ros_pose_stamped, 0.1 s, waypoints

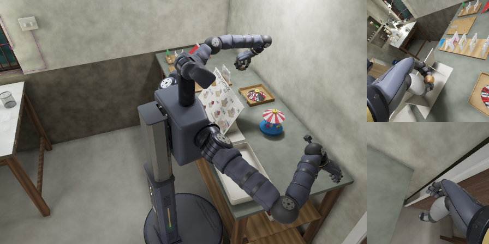R 527 -421 193, 0 0 -100, 93 -38 0, 60, tips 15 9 124, 21 84 125, 4 85 125, -13 84 122, -28 87 109. L 595 348 320, -1 0 -100, 76 -65 -1, 17, tips 15 -32 124, 23 -64 125, 6 -63 125, -10 -43 56, -22 -41 51. Base. Camera -364 -874 1273, 30 67 -68, 90 -43 -3
right_pose: {position: {x: 0.5275, y: -0.4208, z: 0.1926}, orientation: {x: -0.829, y: -0.559, z: -0.002, w: 0.000}}
right_gripper: {position: 0.0602}
right_thumb: {thumb_x: 0.0147, thumb_y: 0.0093, thumb_z: 0.1243}
right_index: {index_x: 0.0208, index_y: 0.0843, index_z: 0.1255}
right_middle: {middle_x: 0.0036, middle_y: 0.0848, middle_z: 0.1252}
right_ring: {ring_x: -0.0127, ring_y: 0.0844, ring_z: 0.1219}
right_little: {little_x: -0.0277, little_y: 0.0865, little_z: 0.1095}
left_pose: {position: {x: 0.5949, y: 0.3482, z: 0.3202}, orientation: {x: -0.907, y: -0.421, z: 0.002, w: 0.003}}
left_gripper: {position: 0.0170}
left_thumb: {thumb_x: 0.0146, thumb_y: -0.0315, thumb_z: 0.1240}
left_index: {index_x: 0.0235, index_y: -0.0640, index_z: 0.1248}
left_middle: {middle_x: 0.0060, middle_y: -0.0631, middle_z: 0.1255}
left_ring: {ring_x: -0.0098, ring_y: -0.0428, ring_z: 0.0556}
left_little: {little_x: -0.0217, little_y: -0.0414, little_z: 0.0511}
base: {forward: 0.0000, left: 0.0000, turn_left: 0.000}

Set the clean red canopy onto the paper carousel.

right_pose: {position: {x: 0.5276, y: -0.4205, z: 0.1925}, orientation: {x: -0.829, y: -0.559, z: -0.006, w: -0.003}}
right_gripper: {position: 0.0604}
right_thumb: {thumb_x: 0.0147, thumb_y: 0.0096, thumb_z: 0.1243}
right_index: {index_x: 0.0207, index_y: 0.0838, index_z: 0.1254}
right_middle: {middle_x: 0.0036, middle_y: 0.0849, middle_z: 0.1251}
right_ring: {ring_x: -0.0126, ring_y: 0.0840, ring_z: 0.1218}
right_little: {little_x: -0.0271, little_y: 0.0864, little_z: 0.1095}
left_pose: {position: {x: 0.5945, y: 0.3484, z: 0.3204}, orientation: {x: -0.907, y: -0.421, z: 0.001, w: 0.004}}
left_gripper: {position: 0.0023}
left_thumb: {thumb_x: 0.0159, thumb_y: -0.0481, thumb_z: 0.1189}
left_index: {index_x: 0.0221, index_y: -0.0562, index_z: 0.1221}
left_middle: {middle_x: 0.0060, middle_y: -0.0558, middle_z: 0.1229}
left_ring: {ring_x: -0.0100, ring_y: -0.0427, ring_z: 0.0556}
left_little: {little_x: -0.0210, little_y: -0.0404, little_z: 0.0518}
base: {forward: 0.0000, left: 0.0000, turn_left: -0.060}
